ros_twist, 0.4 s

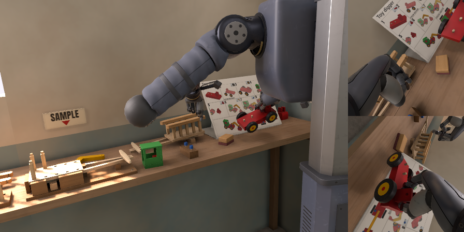R 494 -58 145, 81 -8 -58, -2 98 -17, 24, tips 14 27 124, 24 64 125, 7 67 126, -10 43 56, -22 42 51. L 422 263 135, 11 -9 -99, -97 21 -13, 0, tips 21 -44 80, 18 -47 124, 6 -43 75, -10 -40 66, -22 -39 60. Base. Camera -732 455 443, 97 -6 -24, -8 -99 -7

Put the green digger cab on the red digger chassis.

right_twist: {linear: {x: 0.028, y: -0.012, z: -0.017}, angular: {x: 0.03, y: 0.63, z: 0.22}}
right_gripper: {position: 0.009}
right_thumb: {thumb_x: -0.001, thumb_y: -0.009, thumb_z: 0.007}
right_index: {index_x: -0.001, index_y: 0.003, index_z: 0.001}
right_middle: {middle_x: 0.000, middle_y: 0.003, middle_z: 0.001}
right_ring: {ring_x: 0.000, ring_y: 0.000, ring_z: 0.000}
right_little: {little_x: 0.000, little_y: 0.000, little_z: 0.000}
left_twist: {linear: {x: -0.039, y: 0.212, z: 0.001}, angular: {x: -0.03, y: 0.04, z: 0.13}}
left_gripper: {position: 0.000}
left_thumb: {thumb_x: 0.000, thumb_y: 0.000, thumb_z: 0.000}
left_index: {index_x: 0.000, index_y: 0.000, index_z: 0.000}
left_middle: {middle_x: 0.000, middle_y: 0.000, middle_z: 0.000}
left_ring: {ring_x: 0.000, ring_y: 0.000, ring_z: 0.000}
left_little: {little_x: 0.000, little_y: 0.000, little_z: 0.000}
cmd_vel: {linear: {x: 0.000, y: 0.000}, angular: {z: 0.000}}
